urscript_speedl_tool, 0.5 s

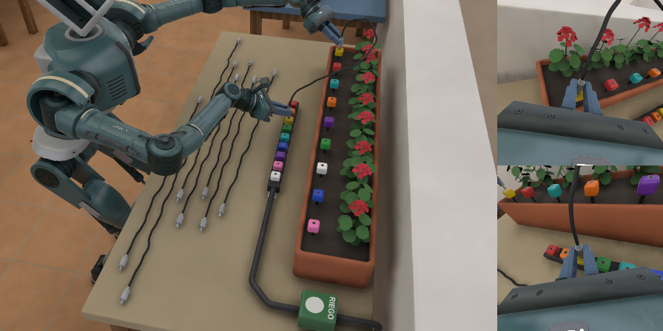R 118 925 1181, 85 47 25, 28 0 -96, 13. L 305 840 1460, 68 46 -57, -65 0 -76, 13. Base. Camera 1000, 0 70 71, 100 0 0

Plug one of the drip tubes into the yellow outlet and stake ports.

speedl(in_tool([-0.022, -0.001, 0.012, 0.00, -0.02, 0.00]), a=5) # right
rq_move(255) # right
speedl(in_tool([-0.023, 0.001, 0.012, 0.00, -0.02, 0.00]), a=5) # left
rq_move(255) # left
set_base([0.000, 0.000, 0.000])
